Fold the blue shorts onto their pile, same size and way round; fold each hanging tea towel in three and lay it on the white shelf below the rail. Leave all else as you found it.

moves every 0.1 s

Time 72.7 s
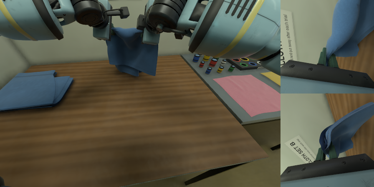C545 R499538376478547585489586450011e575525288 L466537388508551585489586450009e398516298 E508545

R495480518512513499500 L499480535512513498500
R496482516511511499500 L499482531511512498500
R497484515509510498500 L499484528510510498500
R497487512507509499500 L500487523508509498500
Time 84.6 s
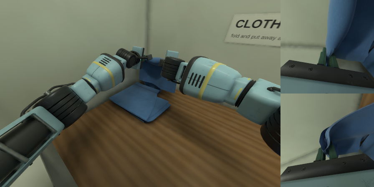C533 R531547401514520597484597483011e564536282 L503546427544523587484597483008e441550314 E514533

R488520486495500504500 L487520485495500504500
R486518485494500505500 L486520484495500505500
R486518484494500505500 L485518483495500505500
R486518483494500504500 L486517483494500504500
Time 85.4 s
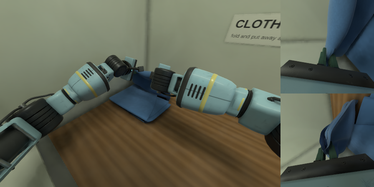C533 R519562387510537592471590467011e569540282 L491561413539542582471590468008e420560313 E514533

R491508490497500503500 L491508490496501503500
R494506493498500502500 L494506494497501502500
R497503497 L497503497
hold
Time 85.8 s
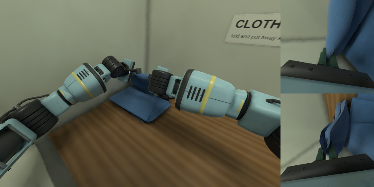C533 R517564385510540591469588465011e569540282 L488563410539545580469588465008e416561313 E514533

hold
hold
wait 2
R497502497498500501500 L498502497499500501500
R495505494497500502500 L495505494497500502500
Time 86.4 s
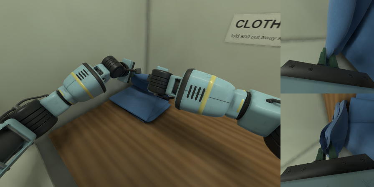C533 R516565384509541591468587463011e569540282 L488564409538547580468588464008e415561313 E514533

R491509490496500504500 L491509491495500504500
R489513487494500505500 L489512488494500506500
R487515485493500506500 L487515485493500506500
R485516484492500507500e498502501 L485516483492500507500
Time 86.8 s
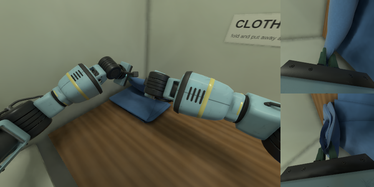C533 R511570378505550587461581456011e569542282 L482570403534557575461581456008e411561312 E514533

R486516484492500507500 L486516484492500507500
R487515486493500506500 L487515486493500506500
R489514487494500506500 L489514487493500505500
R489514488494500505500 L489514488494500506500
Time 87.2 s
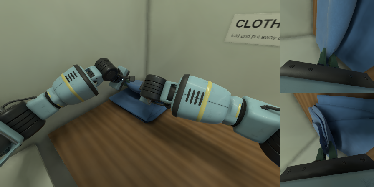C533 R506577372501559581454572448011e568544282 L477576397528567568454572448008e407561310 E514533

R490514488494500505500 L490514488494500506500
R489515488493500506500 L489515488493499506500
R490514489494500506500 L490514488493500505500
R490513489494499505500 L491513489494500505500
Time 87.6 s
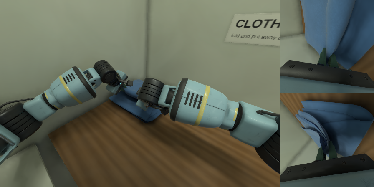C533 R501583367495566575448563442011e568547283 L473582392522575562449563442008e404562310 E514533

R492512490495499504500 L491512490495500505500
R493510492496500504500 L492510491495500504500
R495507494497500503500 L494507494496500503500
R496505496498500502500 L497505496497500502500
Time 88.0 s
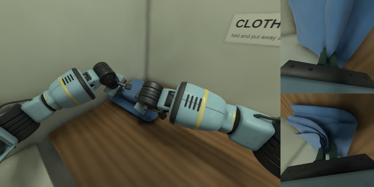C533 R499587364492570571446557438011e568550283 L470586389518580557446557438008e403562309 E514533

hold
R499501499499500500500 L499502499
hold
R500500500
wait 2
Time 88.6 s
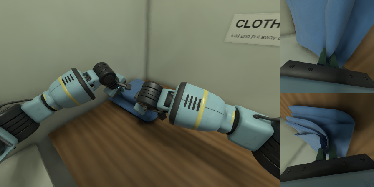C533 R498588364492570571445556438011e568550283 L470586389518580557445556438009e403562309 E514533

R499500498 L499501498
R498500495 L499502496
R497501492 L499502494
R497501490 L499503493
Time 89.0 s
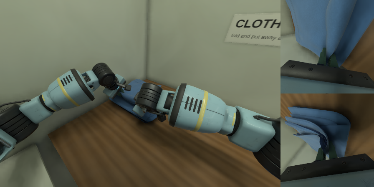C533 R497588361492570571445556438011e568550282 L469587387518580557446556438009e402562309 E514533

R497501491 L499503493
R498501493 L500503495
L500502497
R499500499
hold
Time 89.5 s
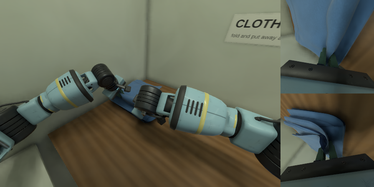C533 R497588359492570571445556438011e569551282 L469587386518580557445556438009e401563308 E514533

hold
R500498499500500500514 L500501499499500500514
R500497499500500500523 L500498499499500501523
R500496500 L500495500
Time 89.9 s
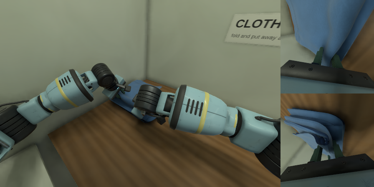C533 R497587358492570571445556438034e569550282 L469586385517581557445556438032e401563308 E514533

R500495500500500500504 L500493500500500500508
R500494498 L499491498
R499493495500500500503 L498490496500500500503
R499491491 L496490493
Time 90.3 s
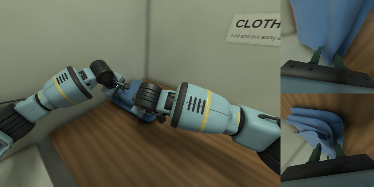C533 R496584357492570571445556438040e569549282 L468583384517581557445556438037e400561308 E514533

R499490488500500500503 L495490490500500500503
R499489486 L495490489e490493497
R500489485500500500503 L496489489500500500503
R502489486 L498489490
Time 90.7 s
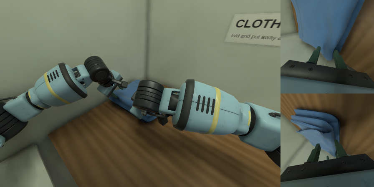C533 R496580351491570571445556438046e572546282 L466578379517580557445556438043e397559307 E514533

R505489487 L500489491
R509488487 L503489492499500500503
R513488486499499499504 L507489493498500499505
R519487483498499499500 L511488491498499498500
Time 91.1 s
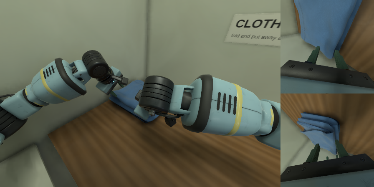C533 R501574345491571570446556437050e577544280 L468573376518581555446555437048e397557307 E514533

R522486480498499498500e524488491 L513487489497498498500
R525485477498498498500e528486488 L516486487496499498500
R527485475497497498504 L517485486495499497504
R528485475497498497500 L517486485494498497500
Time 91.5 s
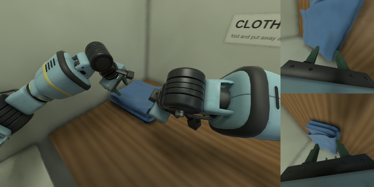C533 R512568334491573568450555434054e589539275 L475567370520584551450553432052e401554310 E514533

R528486475497498497500 L517487485494498497503
R527487476496497497500 L517488486494498497500
R526488477497498498503 L516488487495498497500
R523490480497498498500 L514490488496499497500
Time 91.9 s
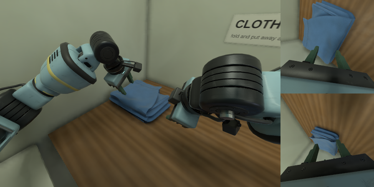C533 R523563325492576565454555430057e600536268 L482562364522587545454550427055e407552312 E514533

R519491483497498498500 L512492490496499498504
R513493488 L508494493497499499500
R508496493499499499500 L505496496498499499500
R504499497 L502499498
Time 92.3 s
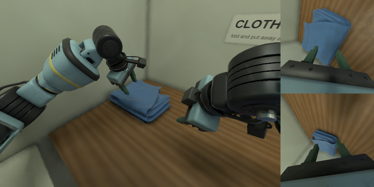C533 R529560319492578562457553428057e606534264 L486560361524588541456548424059e411550313 E514533

R501500500500500500503
hold
L500500500
R500500500
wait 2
E507499
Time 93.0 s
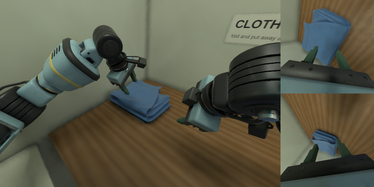C533 R529560319492578562457553428060e606534264 L486560361524588541456548424059e411550313 E514533

E527494
E558487
E591479
E619473
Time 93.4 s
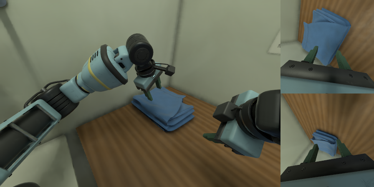C529 R551561307509578562439553442060e610535233 L520561358534588533437548438059e435551332 E529529

E638469
E645467
E639468
E621472
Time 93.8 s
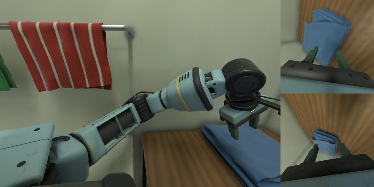C521 R584563260543578546416553488060e589538166 L589563320547588508413548486059e504554348 E565521

E593479
E558487
hold
hold
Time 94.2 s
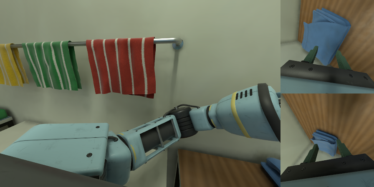C518 R588564236553578533416553510060e569539144 L608564293547588495412548508059e534555342 E580518

hold
hold
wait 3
B495498502
B484495507
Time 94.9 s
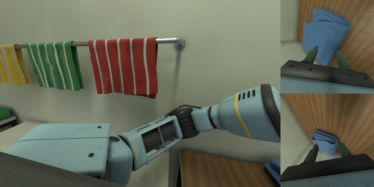C518 R588565236553578533416553510060e568539143 L608565292547588495412547509059e534555341 E580518

B471491512
B459486517
R497498499 B450483521
B444481524
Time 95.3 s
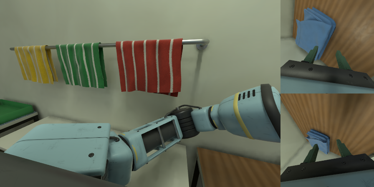C518 R588565236553578533416553510060e571539144 L609564292547588495412548509059e538555342 E580518

B442480525
B444481525
B448482523
B456485519
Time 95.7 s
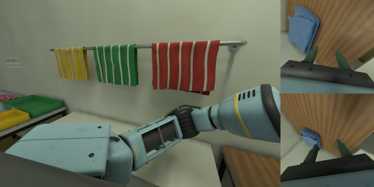C518 R589564236554578533416554510060e571539144 L609564292548588495413548509059e538555342 E580518

B465488515
B477492510
B489496505
B497499505
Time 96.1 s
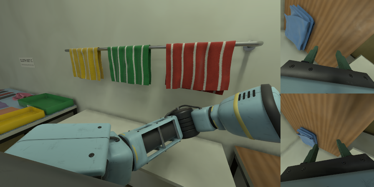C518 R588564236554578533416554510060e569539143 L609564292548588495413548509059e535555342 E580518

B499499513
B496498524
B491496535
B488495545
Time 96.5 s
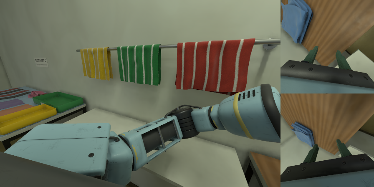C518 R588564236553578533416553510060e568539142 L609564293547588495412548509059e537555340 E580518

B487494554
B486493561
B485492567
B483491573
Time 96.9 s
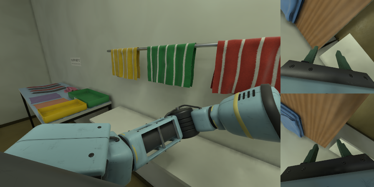C518 R588564236553578533416553510060e569539143 L609564293547588495413548509059e534555341 E580518

B483491576
B483491577
B482490578
B482491577
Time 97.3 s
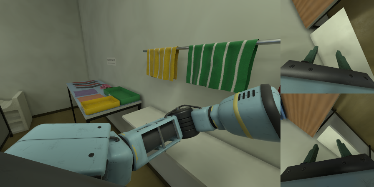C518 R588564236553578533416553510060e567539140 L609564293547588495413548509059e538555340 E580518

B484491573
B485492569
B486493563
B487494557
